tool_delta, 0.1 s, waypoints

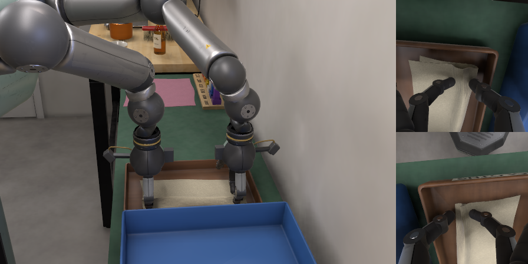R -95 634 811, 0 100 1, -12 -1 99, 22, tips 0 -21 145, 23 102 130, 0 19 147, -23 102 130. L 109 628 830, 1 100 0, 12 0 -99, 21, tips 0 20 145, 23 -101 130, 0 -18 147, -23 -102 130. Base. Camera 664, 2 49 87, 100 -3 0

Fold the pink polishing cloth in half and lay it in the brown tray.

R500500500501501501501t500500500i500501499m500501501r500501499 L499500500500500500502t500500500i500498499m500500500r500499500 B500500500
